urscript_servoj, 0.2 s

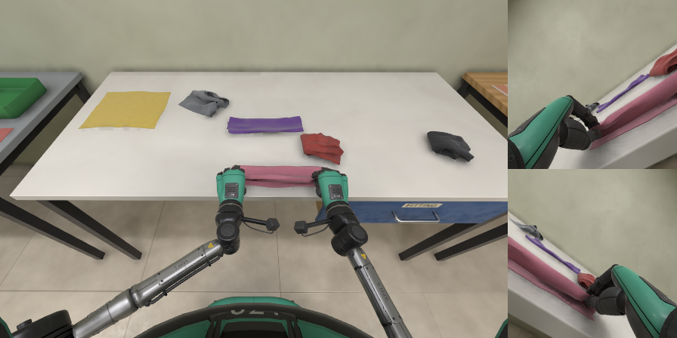R joints -18 10 -8 108 -66 -11 73, 477 -192 828, 70 1 -71, 71 1 70, 0, tips 15 43 125, 22 54 126, 3 49 126, -13 47 121, -28 49 109. L joints 9 23 -54 99 -67 -54 92, 482 45 829, 71 1 -71, -71 -1 -71, 0, tips 17 -39 125, 22 -53 126, 9 -52 127, -12 -47 121, -28 -49 109. Torso joints 310. Base. Head 0 49. Camera 104 0 1359, 61 0 -79, 0 -100 0
servoj([-0.3211, 0.1800, -0.1469, 1.8859, -1.1456, -0.1898, 1.2781]) # right
rq_move(255) # right
set_thumb([0.015, 0.043, 0.125]) # right
set_index([0.022, 0.054, 0.126]) # right
set_middle([0.003, 0.049, 0.126]) # right
set_ring([-0.013, 0.047, 0.121]) # right
set_little([-0.028, 0.049, 0.109]) # right
servoj([0.1553, 0.3950, -0.9466, 1.7326, -1.1681, -0.9494, 1.6004]) # left
rq_move(255) # left
set_thumb([0.017, -0.039, 0.125]) # left
set_index([0.022, -0.053, 0.126]) # left
set_middle([0.009, -0.052, 0.127]) # left
set_ring([-0.012, -0.047, 0.121]) # left
set_little([-0.028, -0.049, 0.109]) # left
set_torso([0.310])
set_base([0.000, 0.000, 0.0000])
set_head([0.0010, 0.8500])

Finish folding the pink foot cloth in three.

servoj([-0.3383, 0.0873, -0.0867, 1.8720, -1.2472, -0.0994, 1.3072]) # right
set_thumb([0.020, 0.083, 0.102]) # right
set_index([0.019, 0.030, 0.114]) # right
set_middle([0.005, 0.037, 0.118]) # right
set_ring([-0.013, 0.048, 0.121]) # right
set_little([-0.027, 0.050, 0.109]) # right
servoj([0.1506, 0.3955, -0.9539, 1.7218, -1.1983, -0.9528, 1.6297]) # left
set_thumb([0.020, -0.079, 0.103]) # left
set_index([0.019, -0.030, 0.115]) # left
set_middle([0.005, -0.038, 0.119]) # left
set_little([-0.028, -0.050, 0.109]) # left
set_base([0.000, 0.000, 0.0001])
